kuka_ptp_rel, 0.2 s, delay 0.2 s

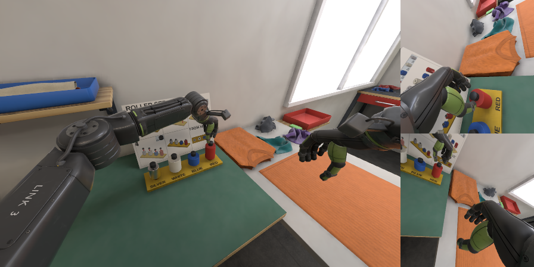R joints 88 76 -49 127 -93 96 -136, 379 -300 230, -1 0 -100, 100 9 -1, 49, tips 14 15 124, 21 79 125, 4 79 125, -13 80 122, -28 81 110. L joints 101 6 -95 57 84 -58 28, 643 -49 146, 2 -1 -100, -88 46 -3, 34, tips 15 -22 125, 21 -71 125, 4 -71 125, -13 -71 121, -28 -74 110. Torso joints 352. Base. Head 0 32. Camera 111 -1 495, 85 0 -52, 0 -100 0

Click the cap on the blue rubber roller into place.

R: GRIP(49.6)
L: PTP_REL {A1 0.15, A2 6.69, A3 -1.46, A4 11.18, A5 -10.70, A6 5.34, A7 12.25}
L: GRIP(33.5)
